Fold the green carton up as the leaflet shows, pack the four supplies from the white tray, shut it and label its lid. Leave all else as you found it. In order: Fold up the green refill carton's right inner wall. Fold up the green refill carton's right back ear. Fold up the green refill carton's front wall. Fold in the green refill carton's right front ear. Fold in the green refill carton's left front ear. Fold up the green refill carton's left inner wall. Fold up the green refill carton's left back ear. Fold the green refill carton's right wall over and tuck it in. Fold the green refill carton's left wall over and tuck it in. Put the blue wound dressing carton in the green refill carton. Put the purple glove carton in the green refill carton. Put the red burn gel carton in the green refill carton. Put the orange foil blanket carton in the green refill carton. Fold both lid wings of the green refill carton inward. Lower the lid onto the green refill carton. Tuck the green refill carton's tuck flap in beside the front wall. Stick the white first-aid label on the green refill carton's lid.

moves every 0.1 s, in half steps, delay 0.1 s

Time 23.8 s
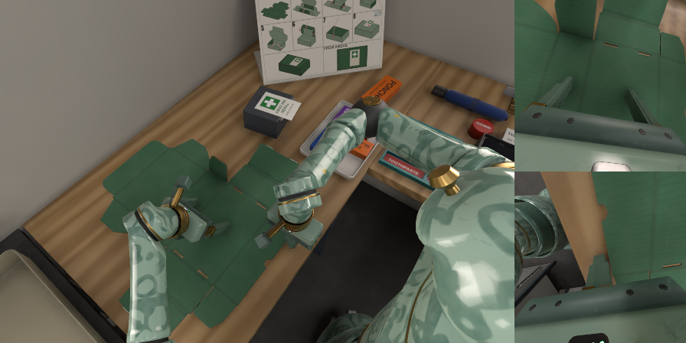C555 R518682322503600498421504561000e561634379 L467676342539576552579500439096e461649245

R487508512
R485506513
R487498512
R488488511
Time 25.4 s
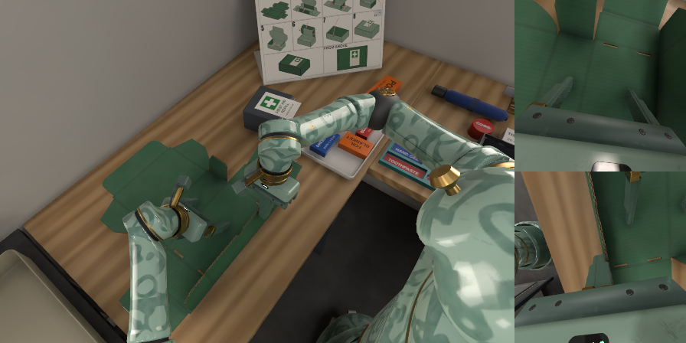C555 R499669336483596476420501561000e570635383 L467676342539576552579500439096e461649245

R475524523485500513500
R494512508
R528502486510504502500
R558498466520504498500
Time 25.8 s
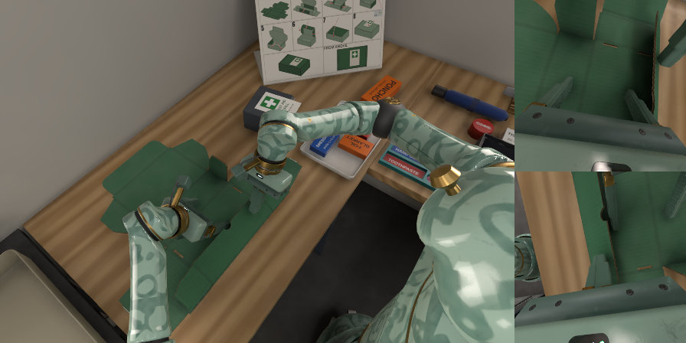C555 R496671338475591468421499561000e575639383 L467676342539576552579500439096e461649245

R576496458526504498500
R579500468527504497500
R578512497527504497500
R572526532527504497500e543488515
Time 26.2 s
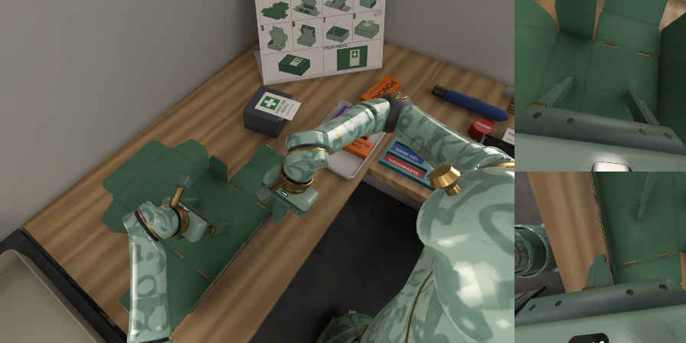C555 R509671331475596484422490562000e577636385 L467676342539576552579500439096e461649245

R546530566527504497500
R523526582526504496500
R506514557516502496500
R502506523
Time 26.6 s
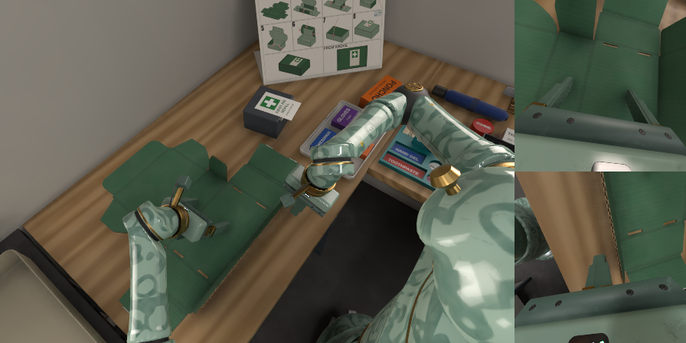C555 R520676344477597506424478561000e587632388 L467676342539576552579500439096e461649245

hold
hold
hold
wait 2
R497502500
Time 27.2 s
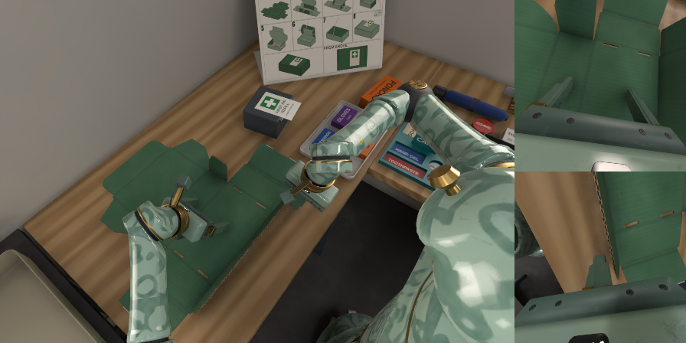C555 R521677345477597506424478561000e587632388 L467676342539576552579500439096e461649245

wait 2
R500500503
hold
R488500519
R466498552501502501500
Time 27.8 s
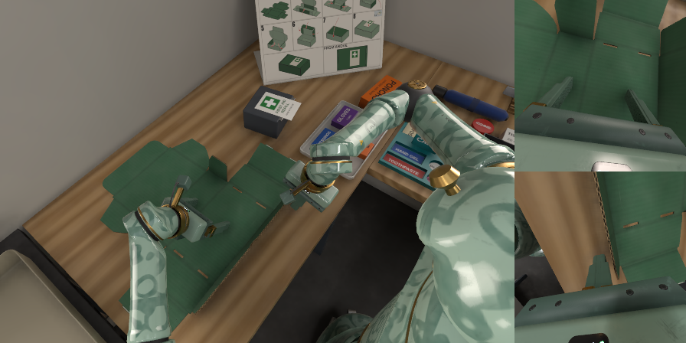C555 R520677345477597506424478561000e587631388 L467676342539576552579500439096e461649245

R443498562
R423500543500500500500
R413500512496500501500
R420500484490500507500
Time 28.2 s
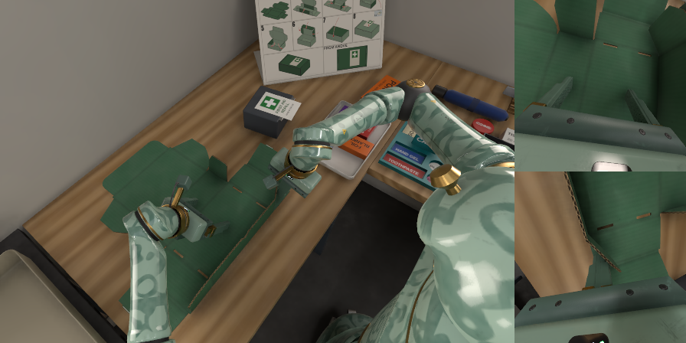C555 R510676354477597507424478561000e583630388 L467676342539576552579500439096e461649245

R438502467481498509500
R458502460470496509500
R474502459463496507500
R486502458462494505500
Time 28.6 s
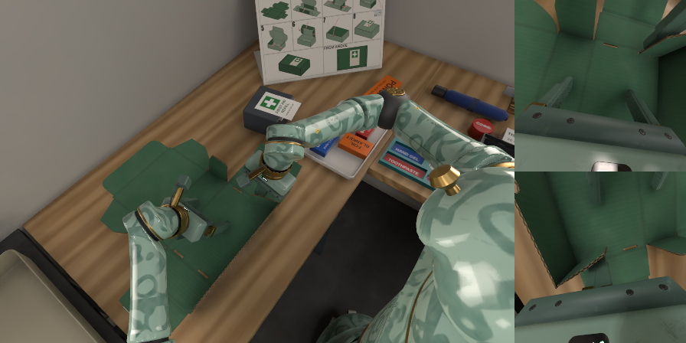C555 R496676348473596494424483563000e574634385 L467676342539576552579500439096e461649245

R498502456463492507500
R506502456463492507500e525548488
R510502466470494506500
R505502485
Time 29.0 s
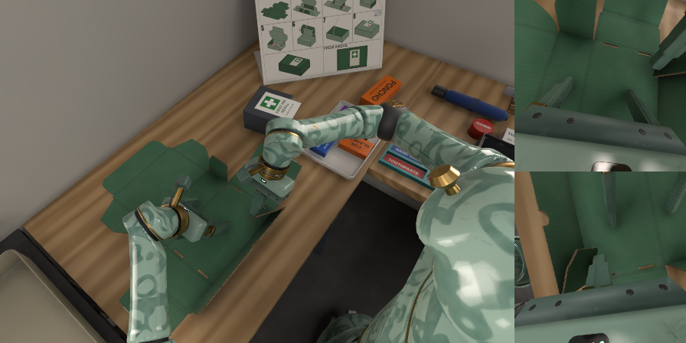C555 R496676338470588464421498561000e579645382 L467676342539576552579500439096e461649245

R491500505
R472496523
R460494534
R457494539
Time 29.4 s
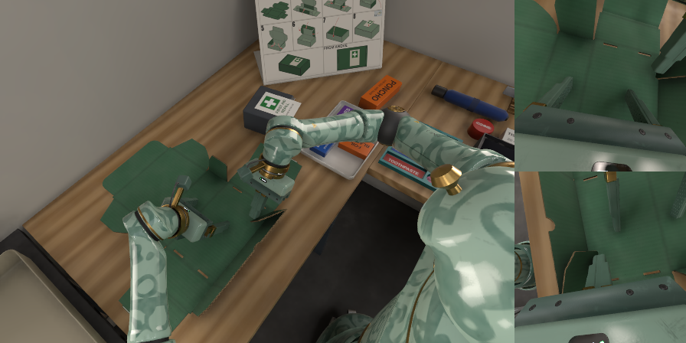C555 R493676339469587461421500561000e576644382 L467676342539576552579500439096e461649245

R467496530499500501500 L506524500496500501460
R484500515 L504514496496500501460
L499490484494500505460
R499500501 L490452468490498512460
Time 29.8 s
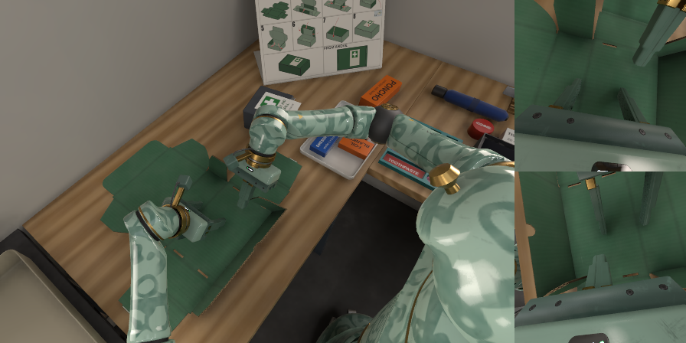C555 R487675344469586460421500561000e573643381 L468676342539577551580500439056e460648244

R496498496 L486418458488496519460e470448482
R491498487497500503500 L487408453485496522481e470436484
R484502482496500504540 L494420443483498523500
R481502482496500504540 L508440428483498523500
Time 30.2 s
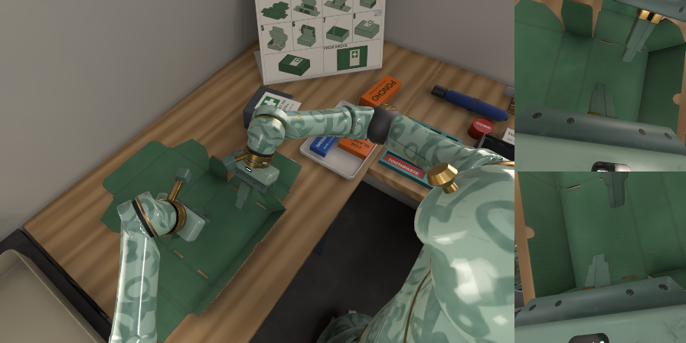C555 R486675343468586459421500561000e572643381 L465663334528584546581505441000e455640240

R481500482496500504540 L522464415485496522500
R482500481494500505540 L531482404483496523500
R481500482494500505540 L537496401483496523500
R481500482494500503528 L539498403482496522500
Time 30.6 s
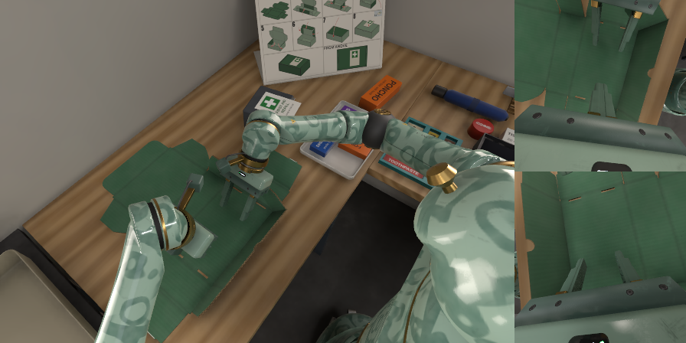C555 R481675339465583456421499561080e569645378 L470654314509593535581514442000e450629228

R481502482494500503500 L539498403482496522500
R481502482496500504500 L539498403483498523500e493472466
R482500481496500504500 L536510405485498519500
R482500481496502504500 L532528411490498512500
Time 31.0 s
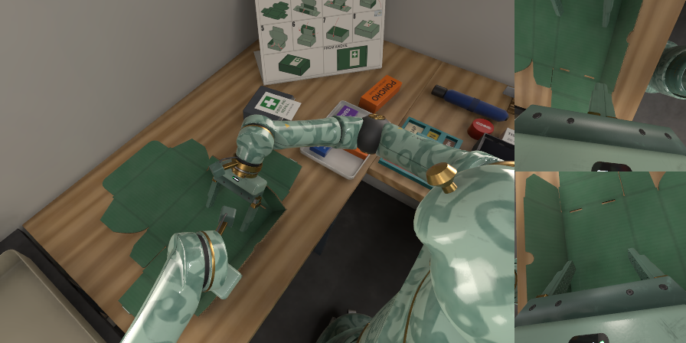C555 R477675335464580453420500561096e566646376 L477654297494596526580520443000e448624222

R481500482494502505500 L523556433493498507500
R481500482494500505500 L510582464
R485500487 L502574485
R492500494499500501500 L500538494
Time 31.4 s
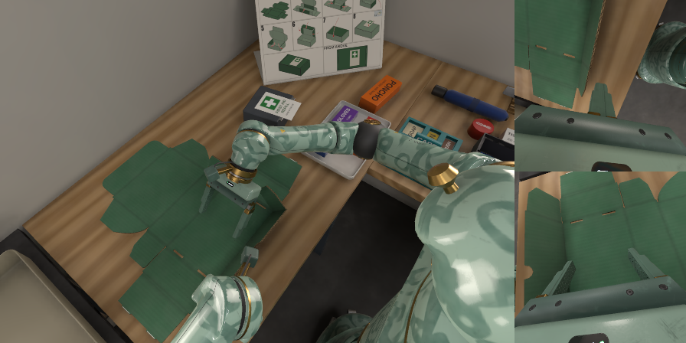C555 R473675331461577449421500561096e563648373 L481668283487597520579522443000e449630212

hold
hold
hold
R501500499
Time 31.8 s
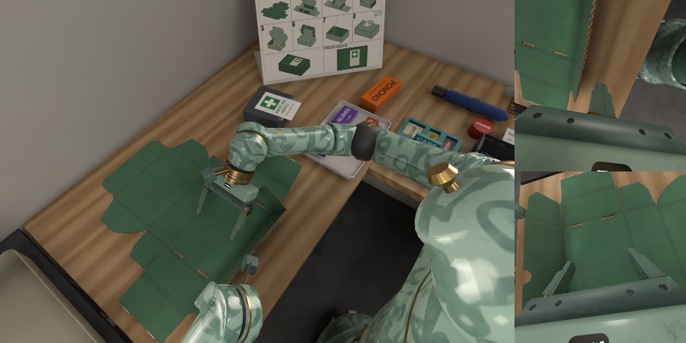C555 R472675331461577449421500561096e563649373 L481670283487597520579522443000e449630212

R501502499 L500500500
R501514499 L488506505501502501500
R502528496 L474512510
R500536494 L467514514
R500534494 L464514517500502500500
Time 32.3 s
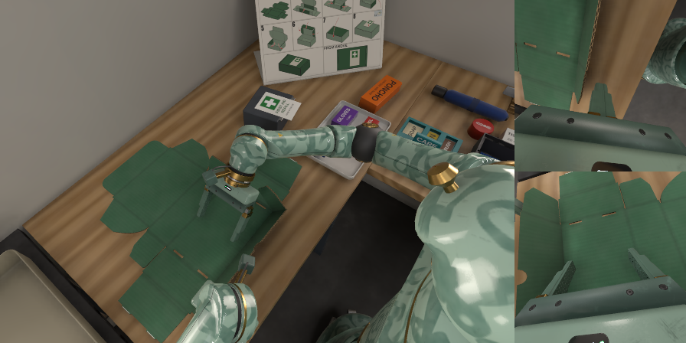C555 R473678330461577449421500561096e563650373 L478672284487597521579523442000e449631211

R502524496 L445510523
R500524497 L425506533
L425512555e499508531
L440522574
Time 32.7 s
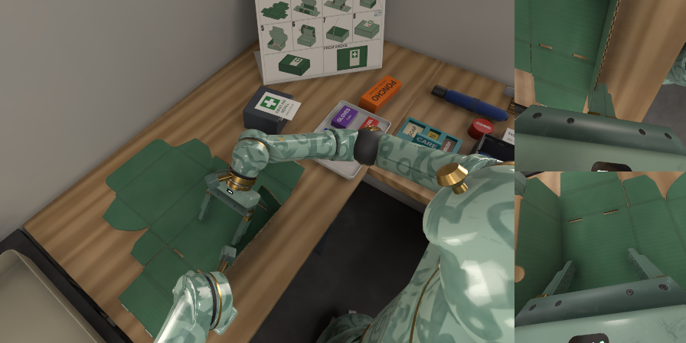C555 R473680330460575448421500562096e564651372 L468670290487597522577523441000e449630213

L473526584503496494500
L508508580510498488500
L526498558515502478500
L531500542516504470500
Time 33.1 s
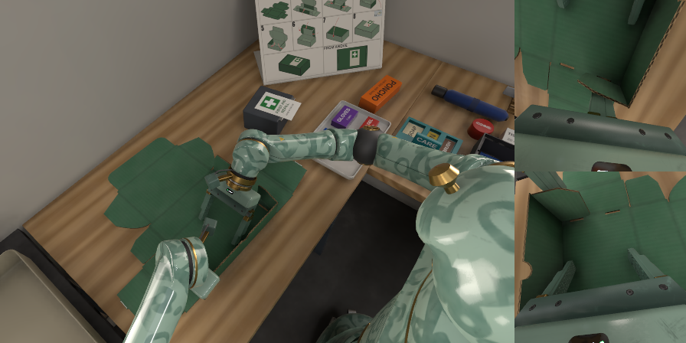C555 R473680330460576448421500562096e564652372 L464674306494597525580520443000e450635224

L535500530514504465500
L540500520514506465500
L543502509516508467500
L542502502517506468500
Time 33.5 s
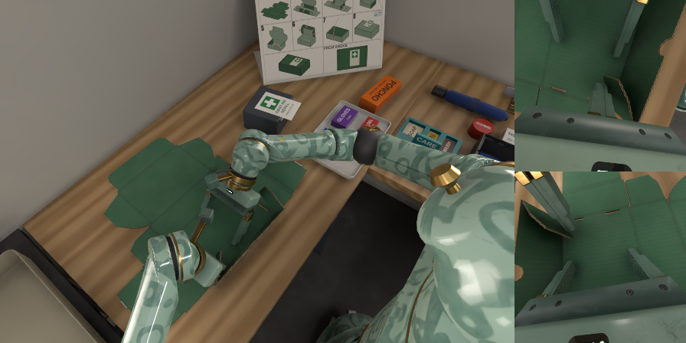C555 R473680330460576448421500561096e564652372 L472673312519592535580506441000e453643223

L527500500511504479500
L503496500
L464476503497496497500
L432456505493488498500
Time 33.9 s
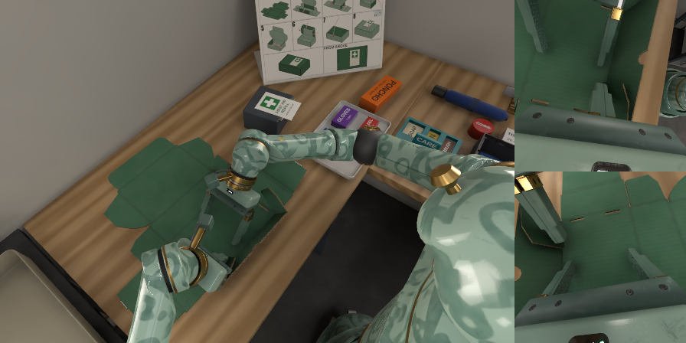C555 R473680330460576448421500561096e564652372 L476672312531587540579500439000e453644220

L425456504484482501500
L431466501474478504500
L434474493471476507500
L434480481471474510500e491454519
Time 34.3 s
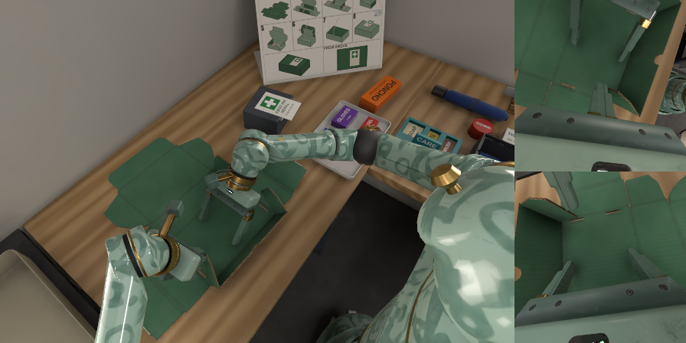C555 R473680330460576448421500561096e564652372 L463664312526591534586495449000e451636224

L441488467473474511500
L448494458474474513500
L453498448474474513500
L456502446477476513500
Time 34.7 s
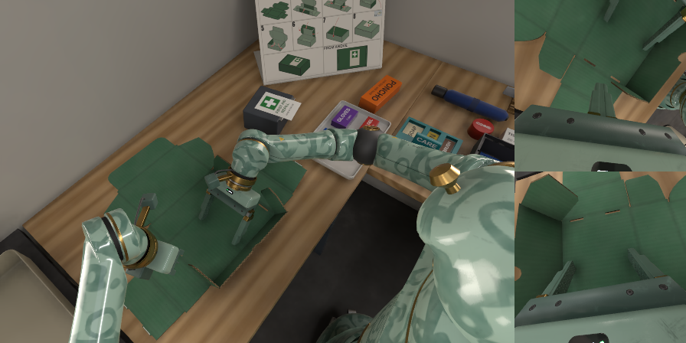C555 R473680330460576448421500561096e564652372 L451661306514597518594493467000e449627226

L457504444478474515500
L457504441478472515500
L454506434484470509500
L451512428493468504500
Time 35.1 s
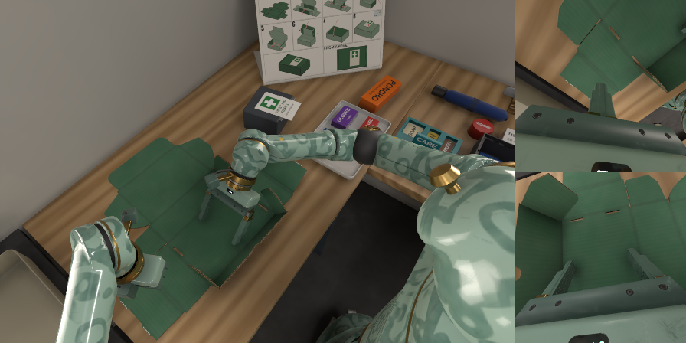C555 R473680330460576448421500561096e564652372 L441662292501600502600500490000e448620218

L455534430497468500500
L465552440499472499500
L480540467499484501500
L493516490
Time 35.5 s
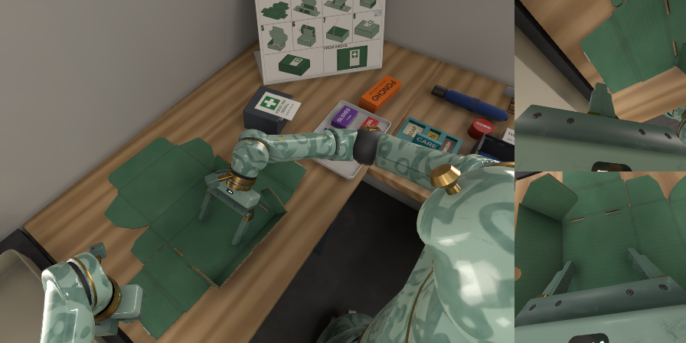C555 R473680330460576448421500561096e564652372 L434668279500600500599500511000e448623209

hold
hold
L496502501
hold
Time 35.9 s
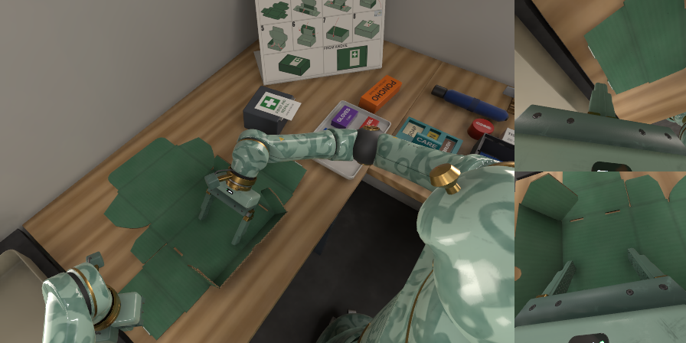C555 R473680330460576448421500561096e564652372 L433670277499600500599501513000e449624207

L490516507
L477542513497500503500
L477554513494500503500
L487544506e504526516
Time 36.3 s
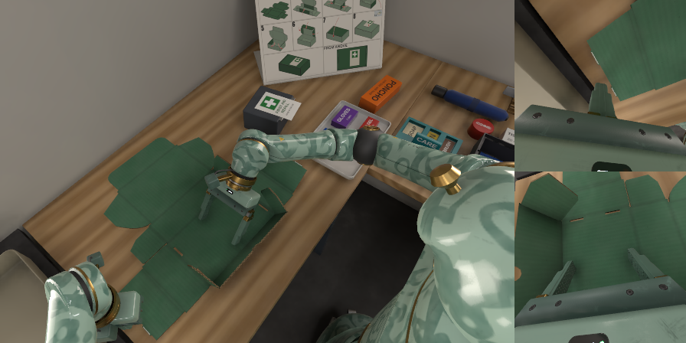C555 R473680330460576448421500561096e564652372 L430676279498600498599502513000e449627211

L497526506
L503512506
L505506512
L506504513500502500500
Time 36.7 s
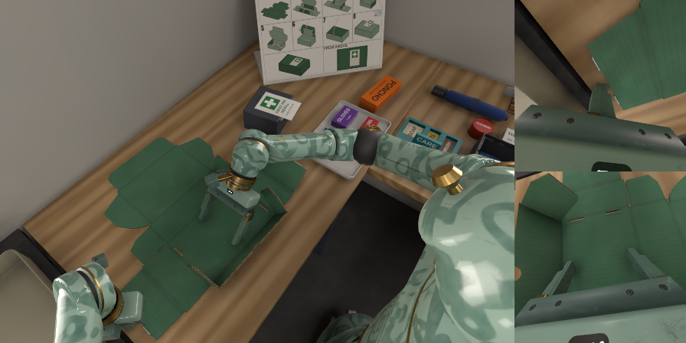C555 R473680330460576448421500561096e564651372 L430679280498600497599502513000e449629211

L505500512
L505490509
L504478510503502497500
L505470512506508495500
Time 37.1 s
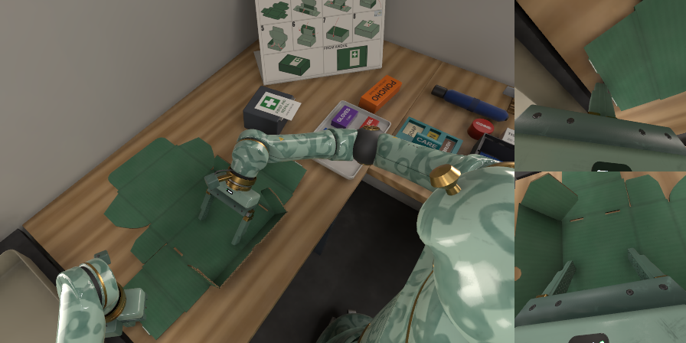C555 R473680330460576448421500561096e564651372 L430677281498600497599503512000e449628212

L509466516507510493500
L513462520
L521458529
L529460541
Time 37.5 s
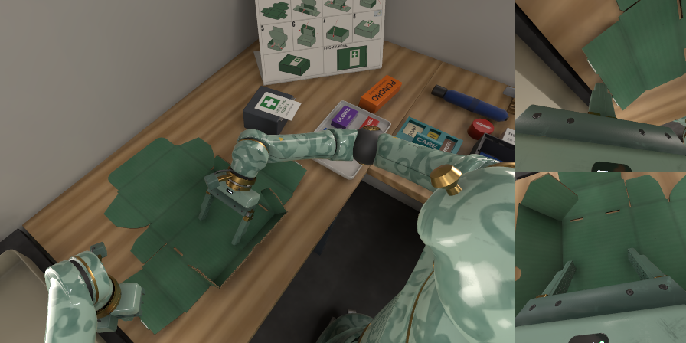C555 R473680330460576448421500561096e564651372 L433669283500600500600500508000e448624214

L519458553
L493452566
L467464576
L452494587500500500500
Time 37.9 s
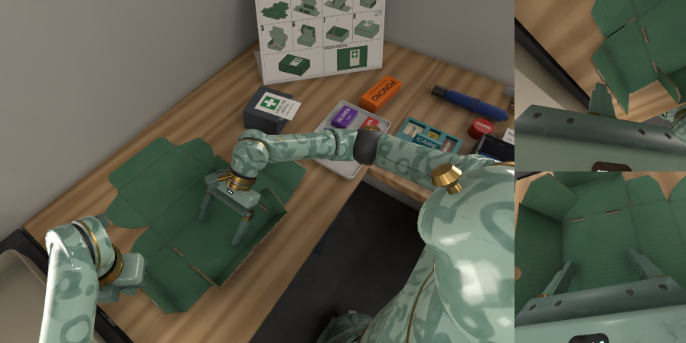C555 R473680330460576448421500561096e564651372 L434660294500600500600500507000e448619222

L452536584
L466572566
L481572539
L492540515
